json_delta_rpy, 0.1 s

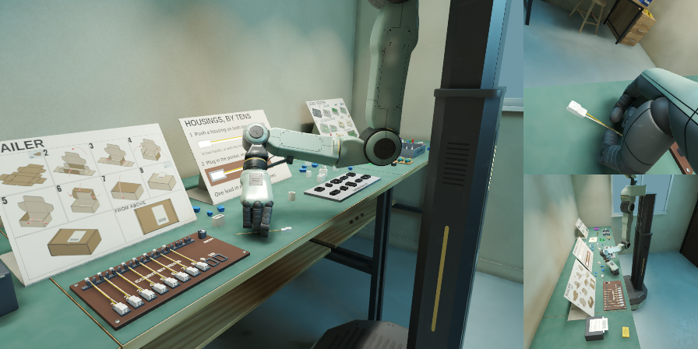R 272 294 779, -1 2 -100, -59 81 2, 5, tips 22 39 129, 24 74 131, 8 52 89, -13 49 79. Base. Camera -208 944 1157, 57 -78 -26, -81 -59 -2

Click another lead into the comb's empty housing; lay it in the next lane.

{"arm": {"position": {"x": 0.4, "y": 0.2, "z": 7.5}}}
